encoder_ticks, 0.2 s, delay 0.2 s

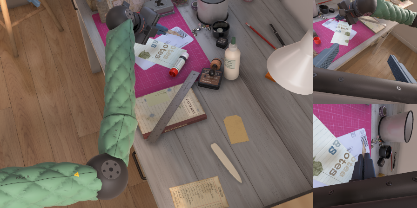R joints 69 5 -72 82 -152 72 -35, 927 254 76, 71 24 -66, 63 21 75, 2. L joints -5 66 23 128 -74 61 -22, 606 410 228, 51 -72 -46, -80 -60 5, 110. Torso joints 511. Camera 558 -939 1220, 16 61 -77, 94 -34 -7
2835,2103,1234,2981,314,2870,1645,2,1996,2797,2310,3505,1202,2738,1792,110,511

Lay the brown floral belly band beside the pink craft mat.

2819,2111,1221,2989,307,2861,1659,0,1996,2796,2310,3504,1202,2738,1792,110,511
